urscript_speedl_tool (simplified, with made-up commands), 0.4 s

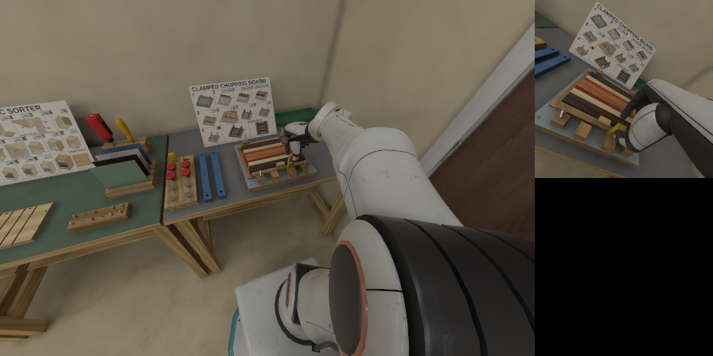R 93 469 567, -7 99 13, -23 -15 96, 15, tips 20 41 176, 22 92 178, 9 62 100, -14 58 89, -31 56 81. Base. Head -19 47. Camera 595, 0 73 68, 100 0 0

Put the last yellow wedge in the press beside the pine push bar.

speedl(in_tool([0.207, 0.082, 0.016, 0.06, -0.01, -0.02]), a=5)
rq_move(226)
set_thumb([0.001, -0.002, 0.000])
set_index([0.000, 0.000, 0.000])
set_middle([0.001, -0.001, 0.010])
set_ring([0.000, 0.001, 0.008])
set_little([0.001, 0.000, 0.007])
set_base([0.000, 0.000, 0.000])
set_head([0.00, 0.00])
